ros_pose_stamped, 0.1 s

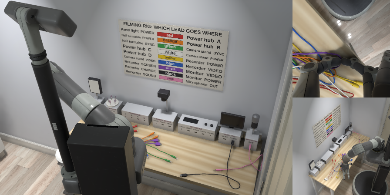R 411 203 4, 7 5 -100, -53 85 0, 0, tips 0 -13 158, 30 123 158, 0 9 160, -30 118 163. Base. Camera -809 -318 1312, 79 17 -59, 16 -99 -6
pose: {position: {x: 0.4110, y: 0.2027, z: 0.0038}, orientation: {x: -0.274, y: 0.961, z: 0.014, w: 0.042}}
gripper: {position: 0.0000}
thumb: {thumb_x: 0.0000, thumb_y: -0.0127, thumb_z: 0.1578}
index: {index_x: 0.0303, index_y: 0.1232, index_z: 0.1584}
middle: {middle_x: 0.0000, middle_y: 0.0087, middle_z: 0.1603}
ring: {ring_x: -0.0303, ring_y: 0.1179, ring_z: 0.1629}
base: {forward: 0.0000, left: 0.0000, turn_left: 0.000}

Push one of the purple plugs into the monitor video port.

pose: {position: {x: 0.4110, y: 0.2029, z: 0.0042}, orientation: {x: -0.273, y: 0.961, z: 0.014, w: 0.042}}
thumb: {thumb_x: 0.0000, thumb_y: -0.0090, thumb_z: 0.1557}
index: {index_x: 0.0303, index_y: 0.1143, index_z: 0.1657}
middle: {middle_x: 0.0000, middle_y: 0.0015, middle_z: 0.1567}
ring: {ring_x: -0.0303, ring_y: 0.1115, ring_z: 0.1676}
base: {forward: 0.0001, left: 0.0000, turn_left: 0.000}
